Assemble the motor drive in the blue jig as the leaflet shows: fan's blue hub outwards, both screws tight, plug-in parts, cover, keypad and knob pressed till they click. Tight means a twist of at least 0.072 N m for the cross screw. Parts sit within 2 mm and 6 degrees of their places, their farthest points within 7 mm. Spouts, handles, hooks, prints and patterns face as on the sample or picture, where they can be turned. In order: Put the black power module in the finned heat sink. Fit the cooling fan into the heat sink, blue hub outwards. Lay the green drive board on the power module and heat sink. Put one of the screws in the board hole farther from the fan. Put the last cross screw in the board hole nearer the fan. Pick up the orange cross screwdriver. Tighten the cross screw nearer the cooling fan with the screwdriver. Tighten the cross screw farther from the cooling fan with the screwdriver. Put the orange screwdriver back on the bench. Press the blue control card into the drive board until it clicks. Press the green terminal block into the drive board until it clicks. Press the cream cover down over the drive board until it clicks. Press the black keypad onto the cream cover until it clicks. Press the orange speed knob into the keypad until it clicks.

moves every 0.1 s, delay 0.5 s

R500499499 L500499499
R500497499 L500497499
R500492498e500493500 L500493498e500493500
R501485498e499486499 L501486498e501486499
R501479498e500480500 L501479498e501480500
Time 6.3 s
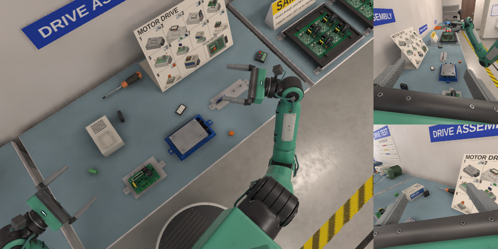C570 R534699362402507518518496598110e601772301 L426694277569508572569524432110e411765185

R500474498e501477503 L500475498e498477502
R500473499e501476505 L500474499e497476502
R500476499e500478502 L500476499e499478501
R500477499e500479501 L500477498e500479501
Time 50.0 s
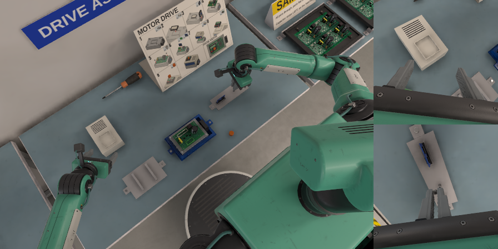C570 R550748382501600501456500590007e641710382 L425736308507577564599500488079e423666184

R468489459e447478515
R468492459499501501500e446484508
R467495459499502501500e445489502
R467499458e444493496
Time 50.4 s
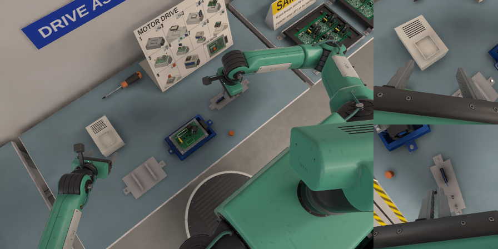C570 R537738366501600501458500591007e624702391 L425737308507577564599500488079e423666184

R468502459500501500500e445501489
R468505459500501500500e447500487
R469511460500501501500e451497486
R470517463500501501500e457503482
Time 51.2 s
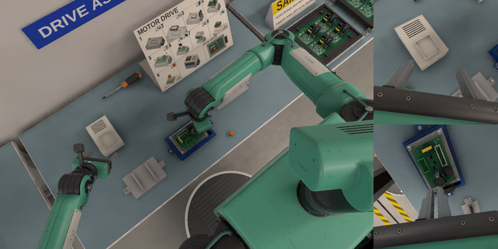C570 R506739328501600501461499592007e577693390 L425737308507577564599500488079e423666184

R500509499
R501502499500500500500
hold
R501499500
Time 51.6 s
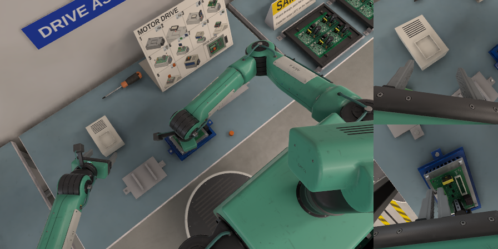C570 R499749319501600500462500592007e567699382 L425737308507577564599500488079e423666184

hold
hold
hold
R502499500
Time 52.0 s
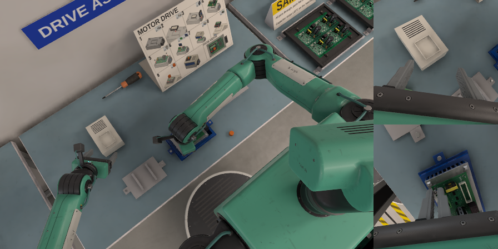C570 R499752319501600500462500593007e567701381 L425737308507577564599500488079e423666184

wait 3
R501503500
R501506499
R502506499
R502504500
R501502500
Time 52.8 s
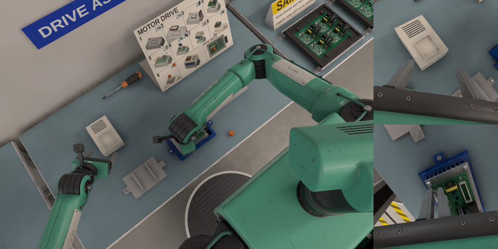C570 R499752319501600500462500593007e567700382 L425737308507577564599500488079e423666184

hold
hold
hold
R501500500
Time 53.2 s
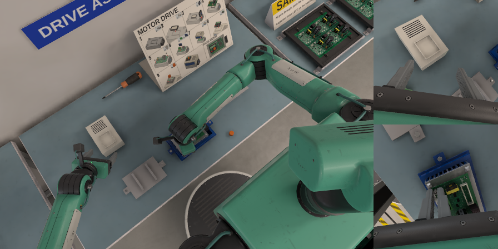C570 R499754319501600500462500592007e568702381 L425737308507577564599500488079e423666184

hold
R501501500
hold
hold
R501499500
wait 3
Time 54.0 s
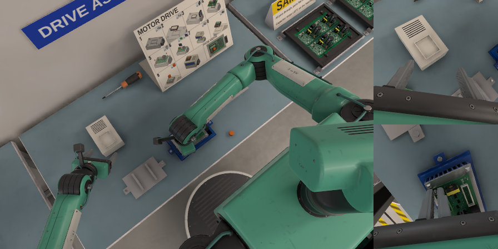C570 R499755319501600500462500592007e567702381 L425737308507577564599500488079e423666184

R501499500500500500507
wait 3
R502498500
R502495500500500501500
R501492500
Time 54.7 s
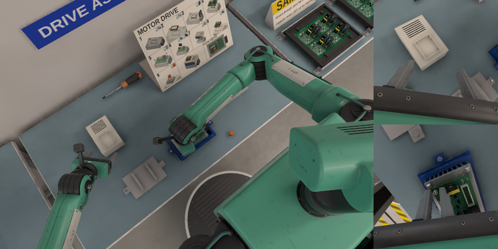C570 R499755319501600500462500592014e567702381 L425737308507577564599500488079e423666184

R501491500
R501492499
hold
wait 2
R503490502501499500506
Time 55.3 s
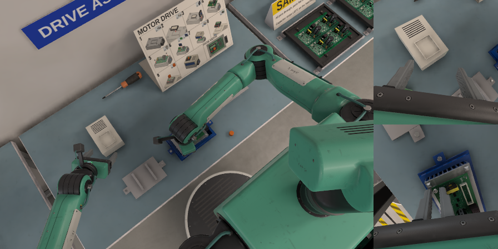C570 R499753319500600500462500593014e567701382 L425737308507577564599500488079e423666184

R506481505
R513472513500498500500
R521469524500496500500
R529472533500494500500
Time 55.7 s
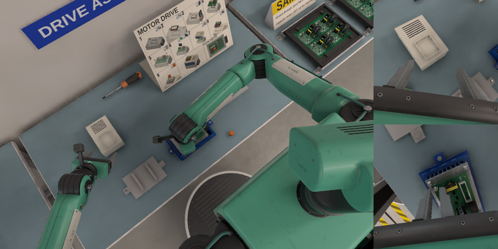C570 R499751319500600500462500593014e567700382 L425737308507577564599500488079e423666184

R535479538500493500500
R537486540500493500500
R537490541500493500500
R537494542500492499500
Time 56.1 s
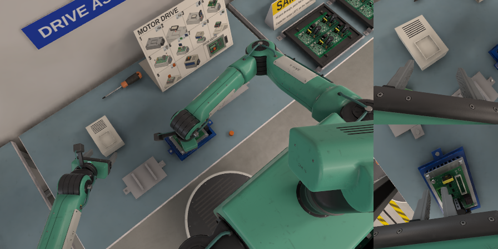C570 R502742323500600501460499591020e571694387 L425737307507577564599500488079e423666184

R537498542500492499500
R538501542500493500500
R538503542500493500500
R537506542500493500500
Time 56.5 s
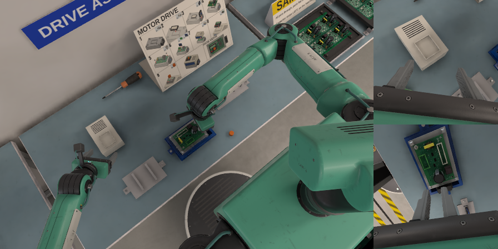C570 R516734340499600501450499587020e593687397 L425737308507577564599500488079e423666184

R536509541500493500500
R536512541500493499500
R536515540500493499500
R534520539500493500500
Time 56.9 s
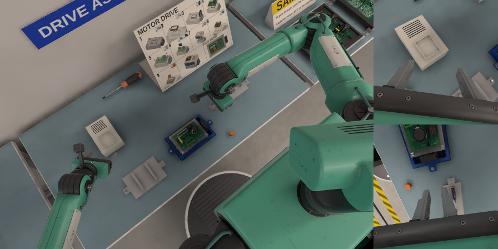C570 R532734358500600501441499581020e618681400 L425737308507577564599500488079e423666184

R532524536501493500500
R528530531501494500500
R522533524500496500500
R513529514500497500500
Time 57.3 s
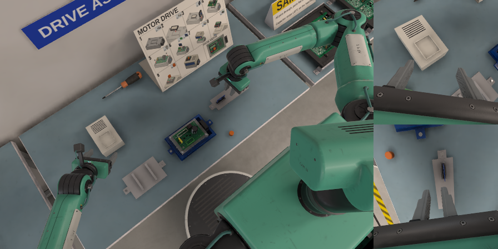C570 R548738377500600500432500574020e640677397 L425737308507577564599500488079e423666184

R506521506
R502510501e498500501
hold
R500499499
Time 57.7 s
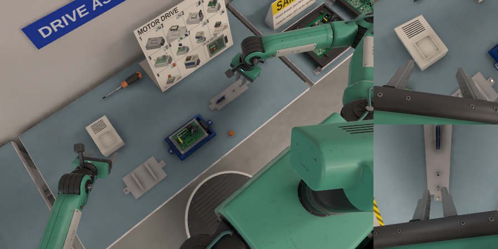C570 R561750392501600501426500567020e652677392 L425737308507577564599500488079e423666184

hold
hold
R500504499
R500509499
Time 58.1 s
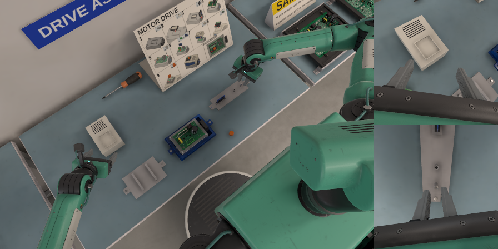C570 R563758394501600501424500565020e652677392 L425737308507577564599500488079e423666184

R500512499
R500510500
R501506500
hold
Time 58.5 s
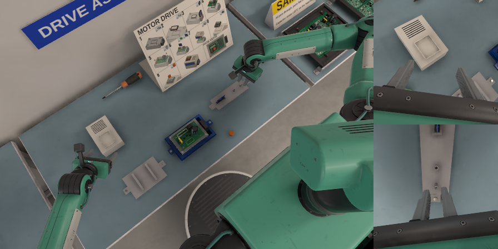C570 R563759394501600501424500565020e652678392 L425737308507577564599500488079e423666184

hold
hold
hold
R500499499
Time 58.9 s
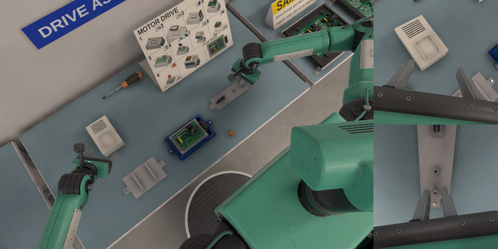C570 R563763395501600501424500565020e651680392 L425737308507577564599500488079e423666184

hold
R500499499
hold
hold
R501499499500501500487
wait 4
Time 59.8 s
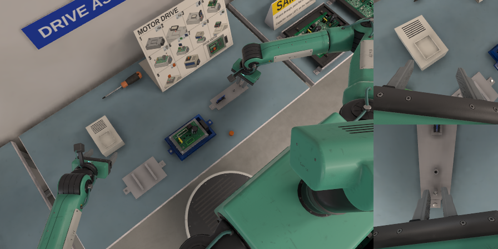C570 R563763394501600501424500565020e651680392 L425737308507577564599500488079e423666184

R500492500500500500497
R499484498
R490477490500499500500
R479475480
R470477472500499500500
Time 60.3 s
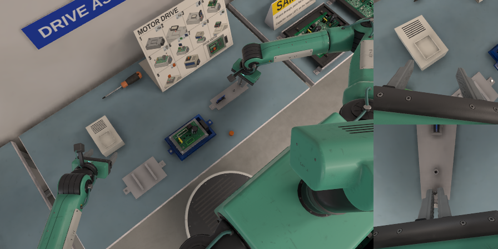C570 R563763394501600501425500566008e651680392 L425737308507577564599500488079e423666184

R466482469500499500500
R464486467500499500500
R464488466500499501500e456509509
R464490466500498501500e455507508
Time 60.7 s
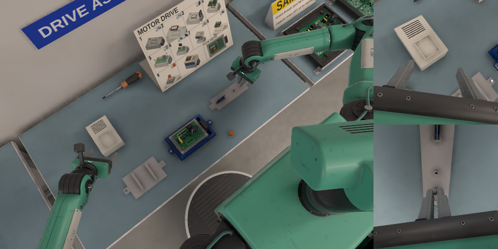C570 R556753389501600501424500565007e648678394 L425736308507577564599500488079e423666184

R464492466
R463494466500499500500
R463496466500499500500
R463499466500499500500
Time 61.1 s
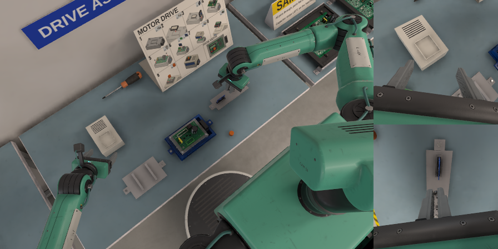C570 R542748376500600501423500564007e632682398 L425737308507577564599500488079e423666184

R464502467500498501500
R467507469
R472511473
R482512482
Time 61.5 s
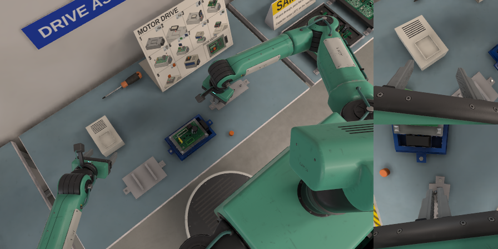C570 R526745361501600501422500563007e611687399 L425737308507577564599500488079e423666184

R492511492
R498507497500499500500
R501502499
hold
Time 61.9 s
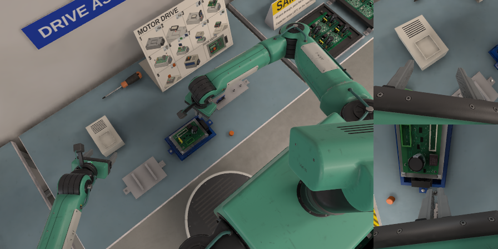C570 R511749348500600501421500562007e591692395 L425737308507577564599500488079e423666184

hold
hold
hold
R502500500
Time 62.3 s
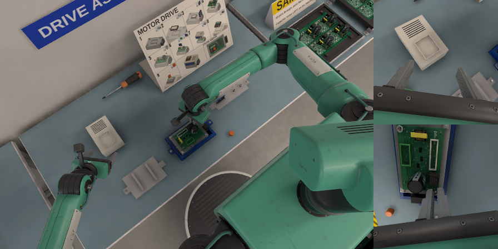C570 R508752346501600501421500561007e588694393 L425737308507577564599500488079e423666184

hold
R502499500
hold
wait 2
R501503499
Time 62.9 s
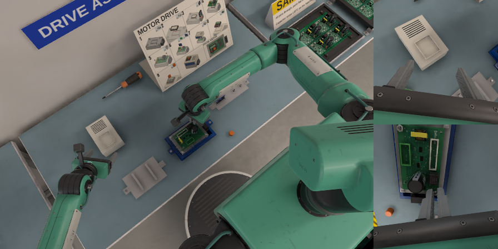C570 R509752346500600501421500561007e588694393 L425737308507577564599500488079e423666184

R501506499
R502506499
R501504500
hold
R501500500
hold
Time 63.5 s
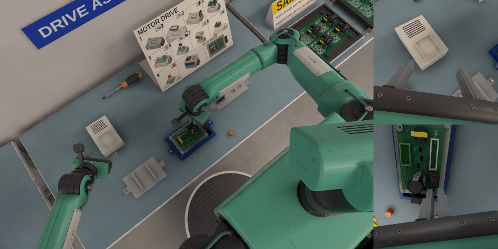C570 R509753346500600501421500561007e588695393 L425737308507577564599500488079e423666184

hold
R501500500
hold
R501501500
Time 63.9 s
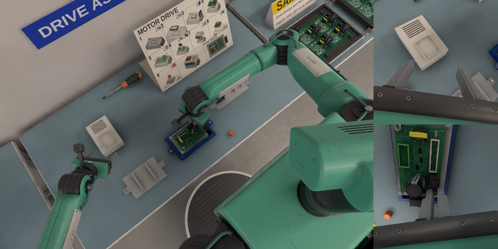C570 R509755346500600501421500561007e588695393 L425737308507577564599500488079e423666184

hold
hold
R501499500
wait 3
R501499500500500500507
hold
hold
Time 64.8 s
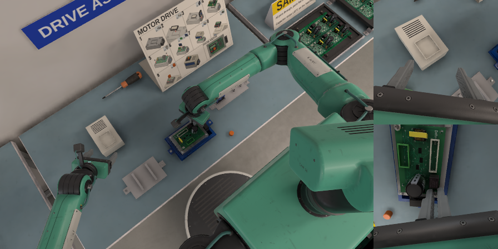C570 R509755346501600501421500561007e588695393 L425737308507577564599500488079e423666184

hold
R502498500
R502495500500500501500
R501492500
R501491499
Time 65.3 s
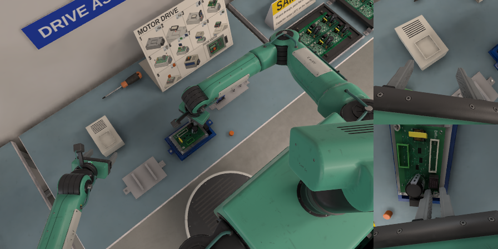C570 R509755346501600501421500561014e588695393 L425737308507577564599500488079e423666184

R501492499
hold
hold
hold
hold
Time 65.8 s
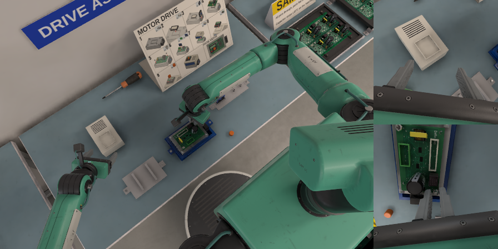C570 R509752346500600501421499561014e588694393 L425737308507577564599500488079e423666184

R502491500500500500538 L502495505500501500469
R503482500499501501500 L502492511499503500500
R505473500495503504500 L504493523498506501500
R508468499491504507500 L505497533497509501500
R510470500489505510500 L506500541497511501500
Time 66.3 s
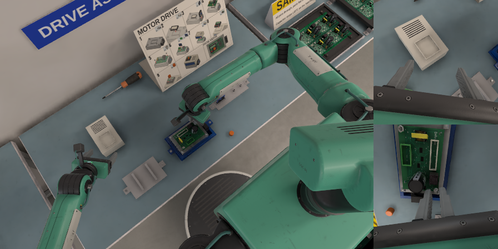C570 R509751346500600501421499561014e588694393 L425737308507577564599500488079e423666184

R511476499488506511500 L506501544497512501500
R511481498488507511500 L506503545496512502500
R511484498488507511500 L505504545496512502500
R510486499488506512500 L506506544497512502500
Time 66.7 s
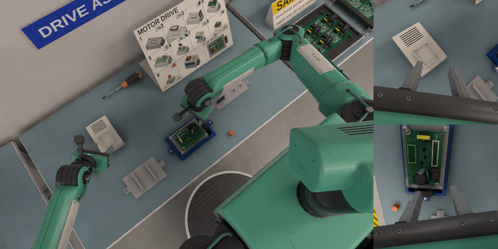C570 R511739345492599492423499564052e594691396 L426735319513579560597500478048e419669194

R510487499488506512500 L506506544497512502500e500508557
R510488498489506512500 L505507544497512502500e503506558
R510489499489506513500 L504508544497512503500
R510489500489506513500 L505509544497512503500
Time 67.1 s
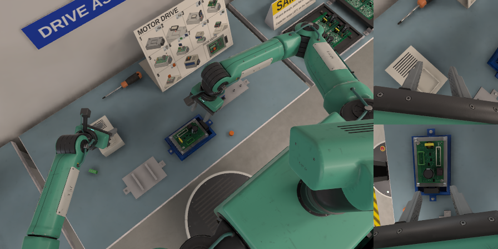C570 R515731345474594476430499572052e610691397 L427737339522582552592500460048e415675216

R511488499489506513500 L505510544498512503500
R510488499490507514500 L504511543498512503500
R510488500490507514500 L504512542498512503500
R510487500490506514500 L504513542498511503500
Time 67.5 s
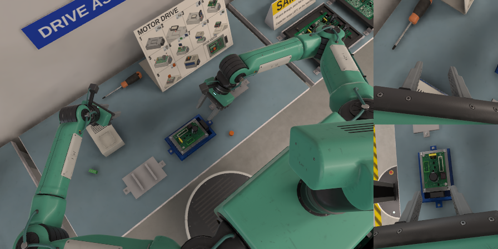C570 R519726345455582465437499578052e628693395 L429740358529586543583500444048e416678240

R510486500491506514500 L503515542498511504500
R509485500492506514500 L502517537498510503500
R508486500493505512500 L502518530499508503500
R506489500495504509500 L501517518500505502500
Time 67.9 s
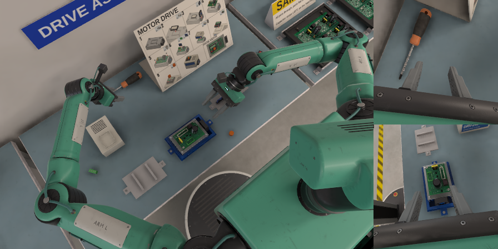C570 R523722345439567459444500583052e647693389 L430745375533588535572500431048e424682265

R504492499497503506500 L500513508500502502500
R501495498 L499507500
hold
L499500497500500500500
